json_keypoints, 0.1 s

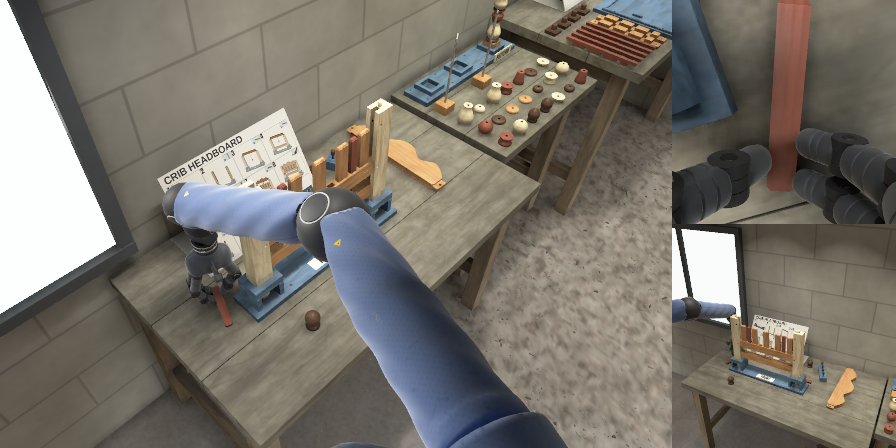R 979 -19 721, 0 1 -100, -8 100 1, 15, tips 0 -20 175, 15 17 177, -15 17 177. Base. Camera 94 -15 1889, 63 -24 -74, -35 -94 1
{"arm": {"points": [978.7, -20.0, 841.3, 980.4, -36.0, 721.2, 977.6, -1.4, 721.5], "thumb": [0.0, -20.1, 175.4], "index": [15.2, 17.3, 177.2], "middle": [-15.2, 17.0, 177.2]}, "base": [0.0, 0.0, 0.000]}

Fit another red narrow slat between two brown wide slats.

{"arm": {"points": [978.6, -20.5, 849.4, 979.5, -28.5, 729.3, 977.8, -8.3, 729.6], "thumb": [0.0, -6.6, 170.8], "index": [15.2, 7.4, 174.1], "middle": [-15.2, 7.3, 174.1]}}
